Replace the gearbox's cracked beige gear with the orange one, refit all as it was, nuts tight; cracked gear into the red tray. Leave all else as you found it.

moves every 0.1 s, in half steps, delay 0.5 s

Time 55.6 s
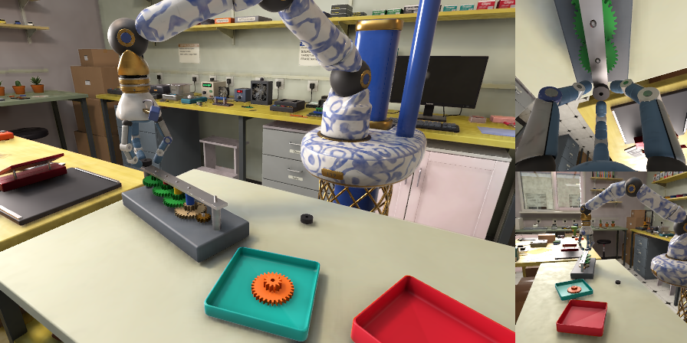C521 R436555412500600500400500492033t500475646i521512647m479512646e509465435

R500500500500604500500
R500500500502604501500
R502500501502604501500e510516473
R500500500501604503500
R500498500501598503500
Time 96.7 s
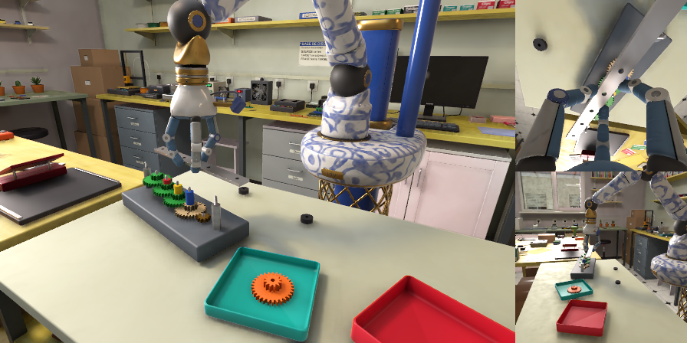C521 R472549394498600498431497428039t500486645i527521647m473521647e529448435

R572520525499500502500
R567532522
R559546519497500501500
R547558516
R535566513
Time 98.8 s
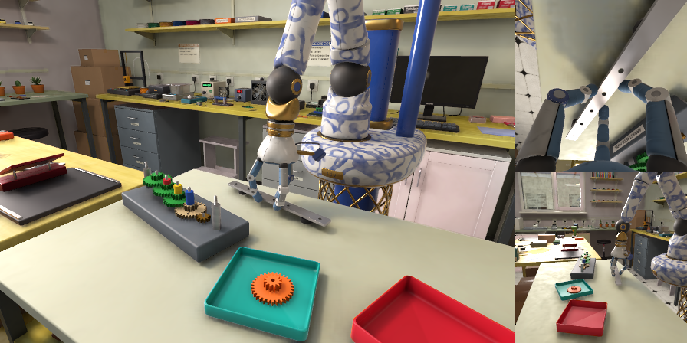C521 R510576406494600494431492429043t500485645i530522647m471522648e541442437

Rm503496500
hold
Ri499499500
hold
hold
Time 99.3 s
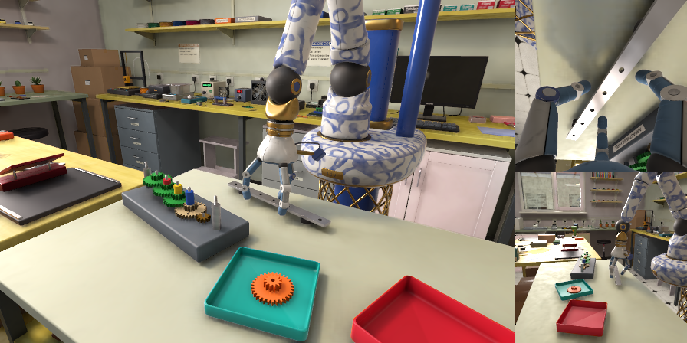C521 R510576406494600494431492429081t500475646i552532646m449532647e541442437

R500484500t500496500i495497500m504497500
R500464500i491494500m509494500
R493438500503498499500i490493500m510494500
R479420499504496498500i490494500m510494500
R456416498502496497500i490494500m510494500
R431426496502496497500i490494500m511494500
R411446494504496498500i490494500m511494500
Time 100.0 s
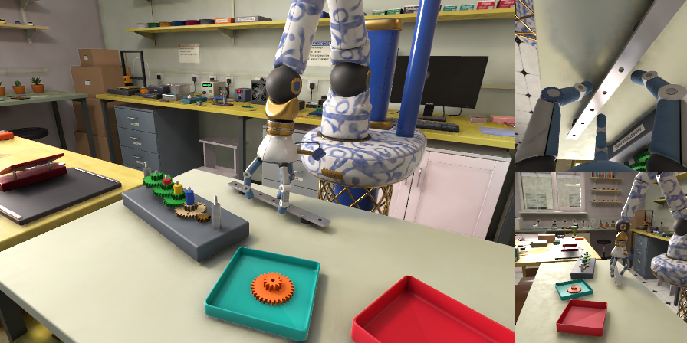C521 R510575406494600494431492429074t500477647i548528646m452528647e541442438

R399466494504496498500i490494500m510494500
R391484496504496498500t500504499i496498499m504498499
R390494497504494498500t500501500i499500500m502499500
R391500496502494497500i499500500m502499500
R391502496501496498500t500504498i493496498m508496497
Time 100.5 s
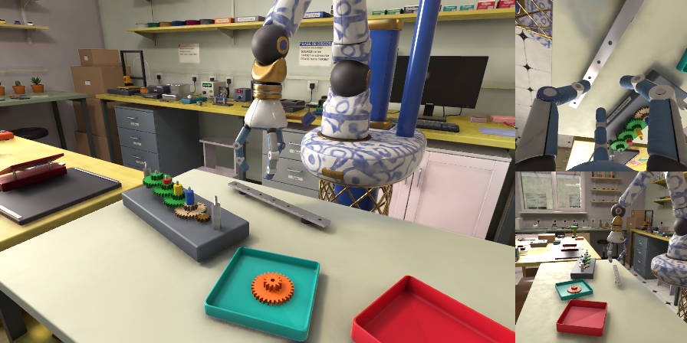C521 R502556406496600496433494426053t500473647i533519647m467519647e546436448

R391502496500496500500t500499500i499499500m502499500
R393504495500494500500i499499500
R404508497
R423512498501496503500i500500501
R456512498
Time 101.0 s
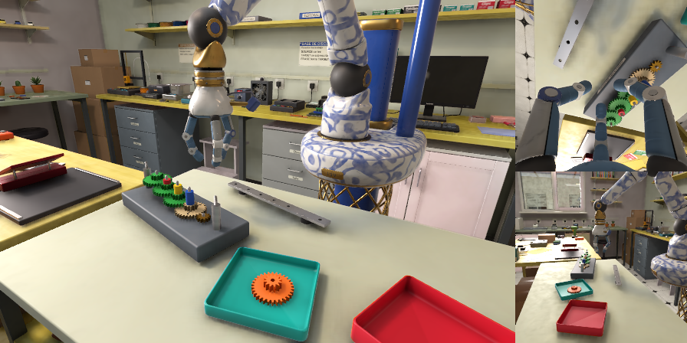C521 R473551405500600499436499423040t500475646i526515646m475514647e531444442

R485512497
hold
Rt500499500
hold
hold
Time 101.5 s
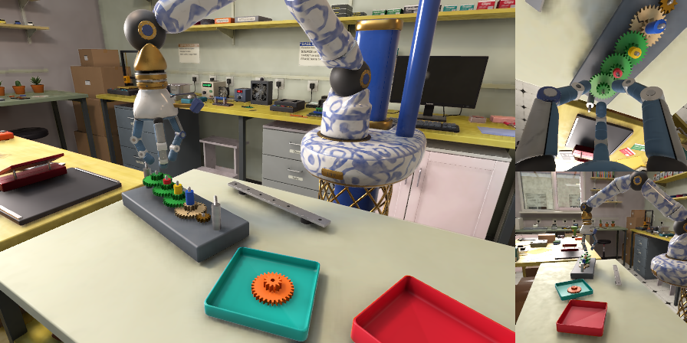C521 R447552404501600500439501420036t500474646i523513646m477513647e513459437

hold
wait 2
R500512500
R498524499
R498530499
R499528502
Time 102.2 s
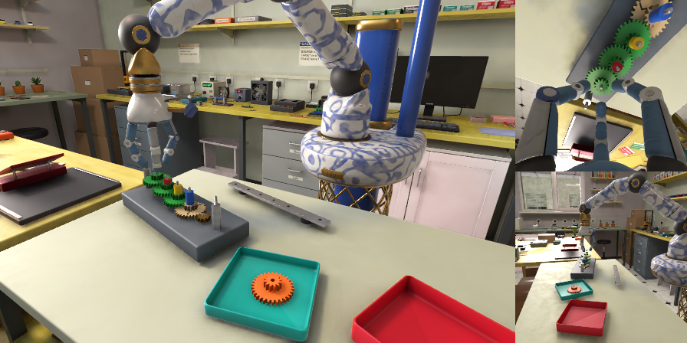C521 R445554404500600500440500420037t500473646i523513647m477513647e512460437

R501516503
hold
hold
hold
R500500500t500502500i497499500m502499500
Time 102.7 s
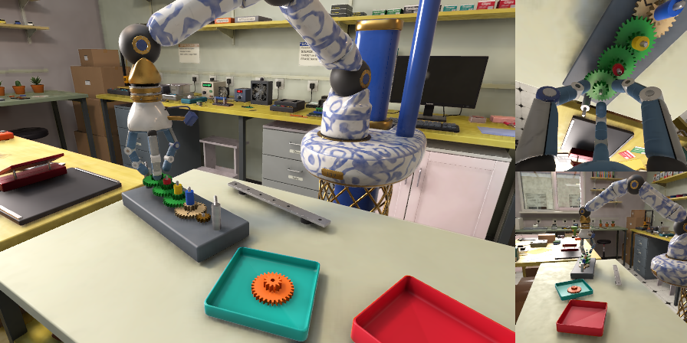C521 R445559404500600500440500420037t500473646i523513647m477513647e511462436

Rt500504500i495498500m504497500
Rt500504500i495497500
Rt500504500i495497500m504497500
Rt500504500i495497500m505498500
Rt500504500i498499500m505498500
Rt500504500i500500499m505498500
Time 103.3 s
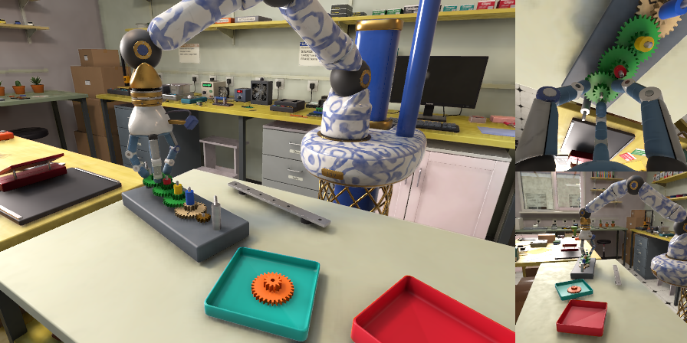C521 R445560404500600500440500420035t500474646i522513647m478513647e510463436

Rt500502499i495497498m504498498
Rt500506497i489493495m508495495
Rt500507496i487492494m509494494
Ri489493495
R500500500m508495496
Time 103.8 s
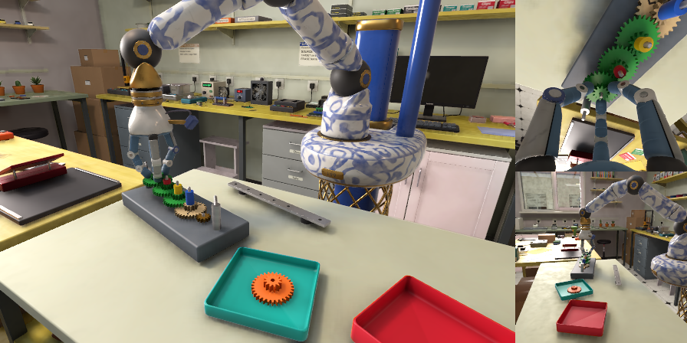C521 R445560404500600500440500420024t500479647i518510647m483510647e510463436

R500498500
R500484500m509495496
R500470500t500507497i489494495
R500458500
R501452503i489493494m510495495
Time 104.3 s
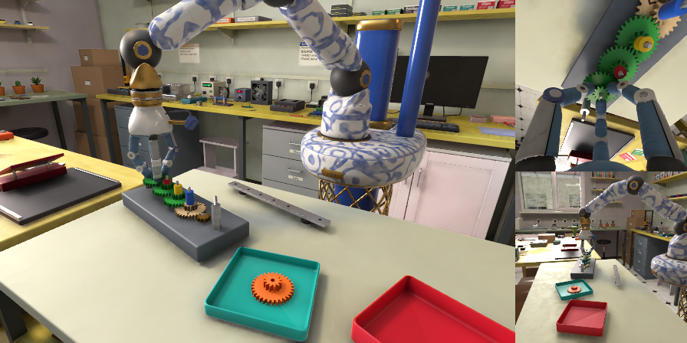C521 R445560404500600500440500420021t500481646i516510646m485509646e510463436

R501452506t500508497m511495495
R505454515498502499500i489492494m512495494
R518470545498504499500t500509496i488492494m513494494
R534488577500506500500
R542504594500506500500
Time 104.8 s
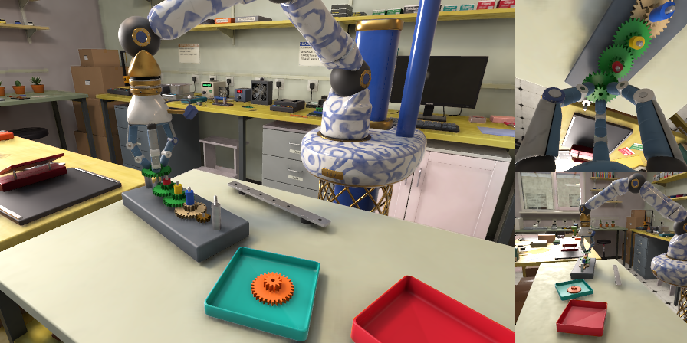C521 R445554404500600500440500420021t500480646i516509646m484508646e512461437

R541520595501506498500t500509496i487493493m513494493
R533552578501508498500
R525582557501508498500
R515598536501506498500
R509600520502506501500
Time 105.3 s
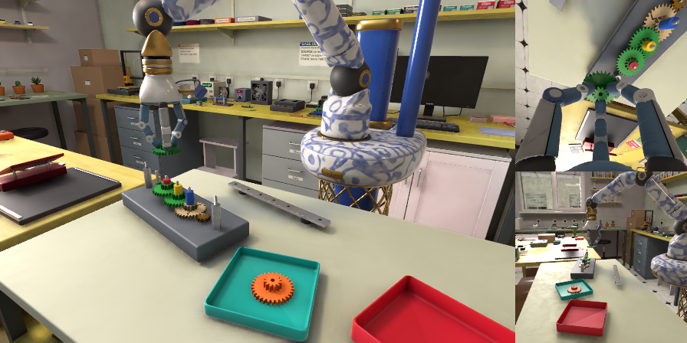C521 R450546416500600499437499422021t500481646i516509646m484508646e517452443

R505584510502506501500
R502558504500504500500e478528483
R500534500
R501520498
hold
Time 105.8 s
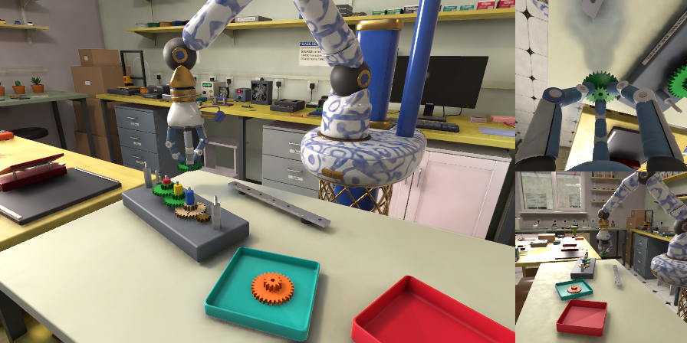C521 R456565432500600499432500426021t500481646i516509646m484508646e517449449

hold
hold
Rt500505498i494496497m507497497
Rt500501500i499500500m501500500
R500502500t500499500i501500500m499500500
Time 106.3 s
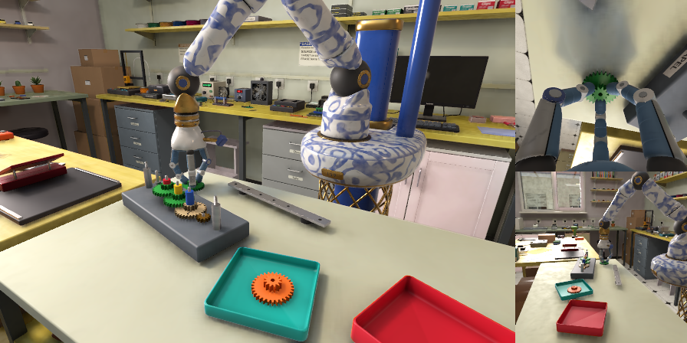C521 R457577433500600500431500428020t500481646i515509646m484508646e511456446

Rt500498500i501501500m499501500
Rt500498500i502501500m498501500
Rt500497500i503501500m497502500
Rt500497500i503501500
Rt500497500i503501500
R500492500i503502501m497502501
R500478500t500497501
R501454498t500500501i502501501
R500430493500496500500m499501500
R498414482500494500500t500500501i501501500
R495410463500494500500m500501500
R491426440500494500500t500499500
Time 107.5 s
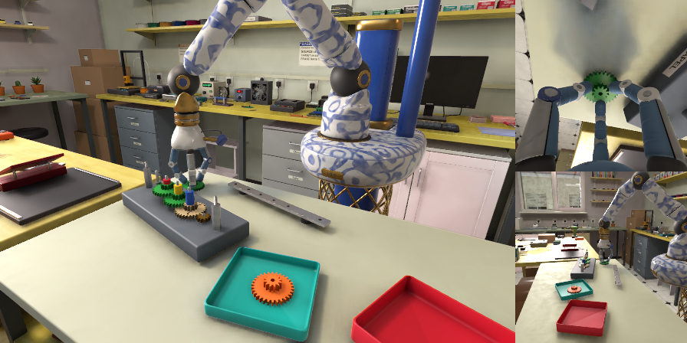C521 R457576433500600500431500428030t500476646i520511646m480510646e512456446

R488452416501492498500
R485476402501492498500
R487494396500492500500
R489504402499494502500
R490510417499494502500
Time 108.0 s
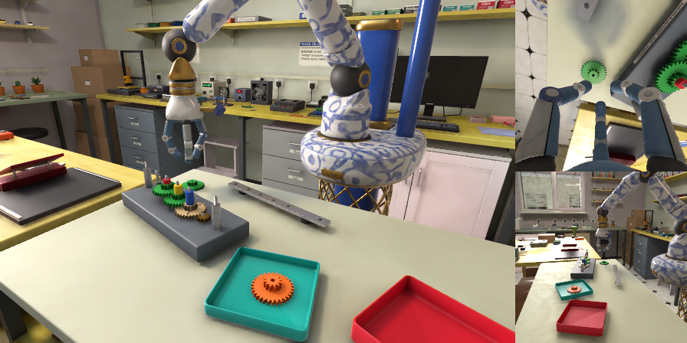C521 R456556427500600499433499425033t500475647i521512646m479512646e520448448

R491512444
R496514476
R501510496
hold
R500500500
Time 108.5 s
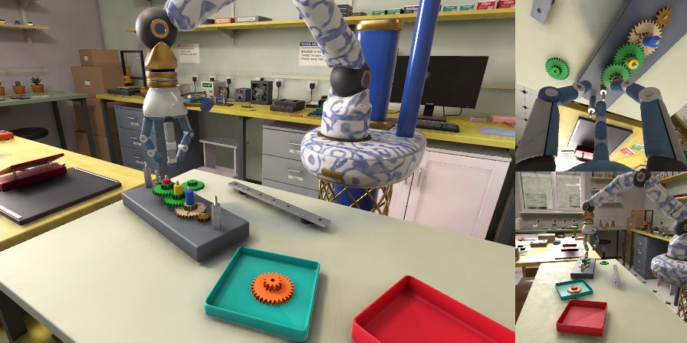C521 R453552402500600500439500421033t500475647i521513646m479512646e518454438

hold
hold
hold
hold
hold
R500508500501488498500t500504500i497498500m503499500
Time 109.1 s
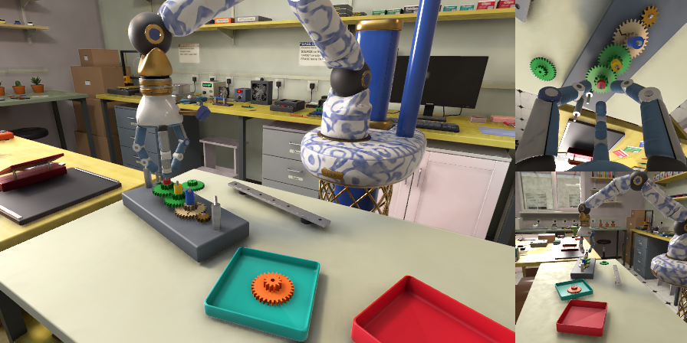C521 R452554396500600500440499420033t500475647i521513646m479512646e517459434

R500516500501478498500t500504499i496497499m504498499
R500522500500472500500t500502500i499499500m501500500
R501524503500472500500t500502499i498499499m502499499
R500518500500482500500t500507498i492496497m507496497
R500512500t500501500i499500500m500500501
Rt500504499i495497498m505497499
Rt500497501i504502502m497502502
R500500500
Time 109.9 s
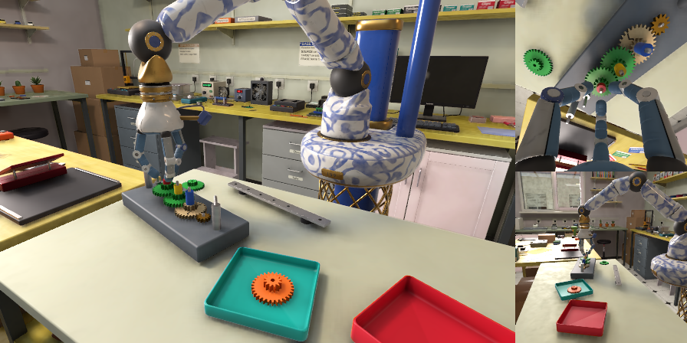C521 R452558396500600500453500412027t500478646i519511646m481511646e515460434

Rt500497501
Rt500501501i499500501m501499501
Rt500504501i497498501m503498501
Ri496498500m504498500
Rt500505500i495497500m505497500
Rt500506500i495497500m505497500
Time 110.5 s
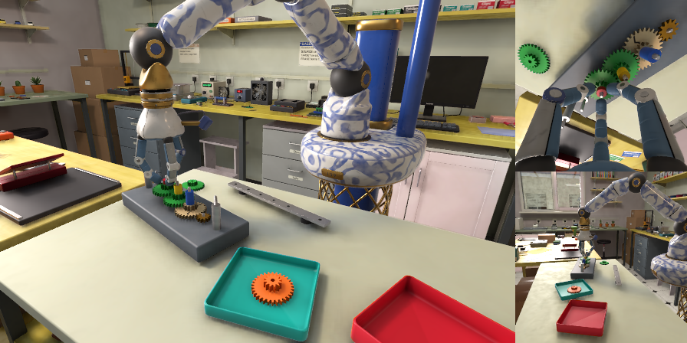C521 R452560396500600500458500409023t500480646i517510646m483510646e514461434

Rt500506500i496497500m504497500
Rt500501499i499499499m501499499
Rt500503498i494497497m505497497
Rt500506496i491495495m509495495
hold
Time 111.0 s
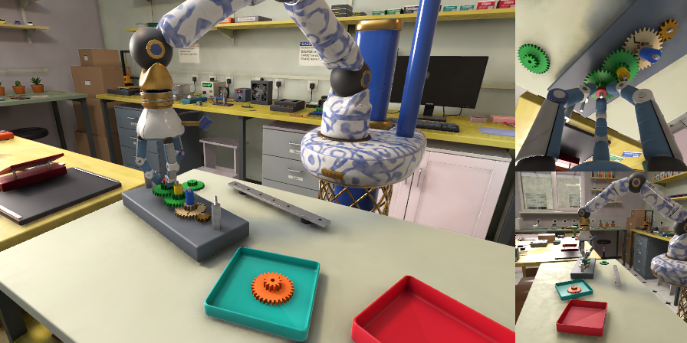C521 R452560396500600500458500409017t500484647i514509647m486508647e514461434

hold
hold
hold
Rt500505498
hold
